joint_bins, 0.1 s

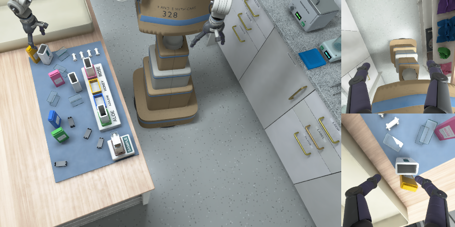R joints 43 122 -76 83 -64 26 81, 49 -716 152, 0 0 -100, 93 -36 0, 77, tips 0 -47 146, 0 46 146. L joints 138 10 -97 114 -70 43 -70, 271 86 310, 0 0 -100, 0 -100 0, 126, tips 0 75 146, 0 -74 147. Torso joints 541. Base. Camera 993 -308 1269, -38 15 -91, 17 98 10

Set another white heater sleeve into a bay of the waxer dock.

127 126 129 128 128 127 129 157 128 128 128 128 128 128 128 128 128 128 128 128 128 255 128 128 128 128 128 128 128 128 128 128
